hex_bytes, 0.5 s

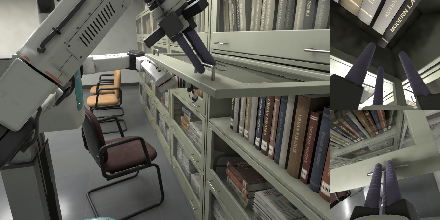R 88 65 531, 57 81 14, 58 -28 -76, 14. L 234 212 1130, 98 0 21, -14 74 66, 66. Camera 1345, -1 30 95, 100 2 0

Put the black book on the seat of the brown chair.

7FE8007FF800800800FFF8017EEB997F87FD8056F3
